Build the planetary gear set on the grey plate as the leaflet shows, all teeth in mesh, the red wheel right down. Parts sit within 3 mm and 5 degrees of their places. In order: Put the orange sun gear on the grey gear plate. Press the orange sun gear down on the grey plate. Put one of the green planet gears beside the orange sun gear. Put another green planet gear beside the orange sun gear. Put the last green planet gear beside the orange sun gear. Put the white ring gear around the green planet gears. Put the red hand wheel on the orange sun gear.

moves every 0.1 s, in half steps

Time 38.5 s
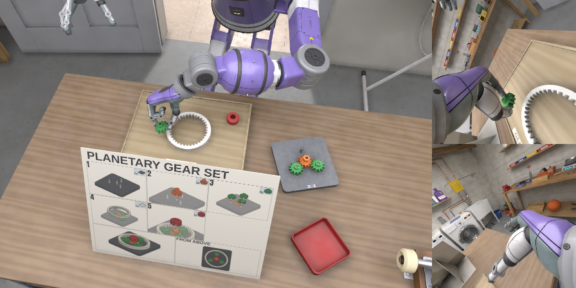C559 R415660437520553418403500477096t515488623i521606624m504606625r487607622e391675532 L464709392488590459596500473014t516474624i515435625m506456565r490459558e563678417

L629492483502474499500t501491498i501508498e618494514
L628494481502472499500t501490497i502510497r500499499e614490521
L630494480502470499500t501489497
L631498482502470499500t501487497i502512497
L629500483499470498500
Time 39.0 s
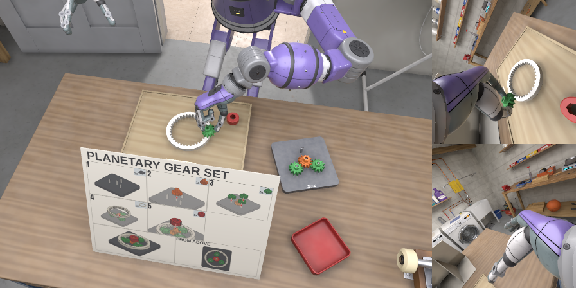C559 R415660437520553418403500477096t515488623i521606624m504606625r487607622e391675532 L497707387498591458600501497013t516473624i516436625m506455563r490457556e592678424

L631502482499470498500
L628502481502472499500e591490558
L628504481502472499500e586486564
L627506481500474500500t501490497i501511497e580486569
L629510483499476498500t500495499i500506499e572488571
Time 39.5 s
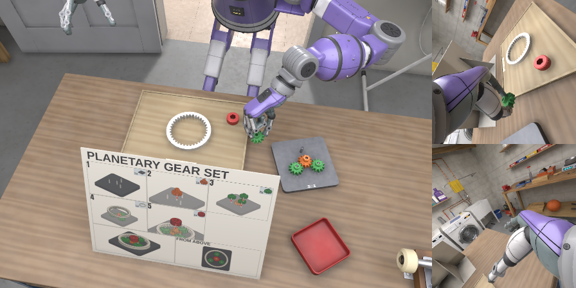C559 R415660437519553418403500477096t515488623i521606624m504606625r487607622e391675531 L531708383509591459597501522012t516473624i516435625m506455563r490457556e616675440

L625510484501478497500t500496499i500505499e563486570
L619516484502480499500m500500501r500500501
L594516486500486500500
L568514488500492500500m500500502
L538510494
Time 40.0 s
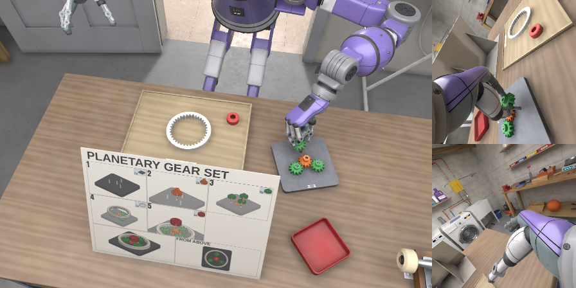C559 R415660437519553418403500477096t515488623i521606624m504606625r487607622e391675532 L558711379515591461593501536013t516473624i515435625m506455564r490457557e628673455

L516504497499498498500
hold
L498500501
hold
hold
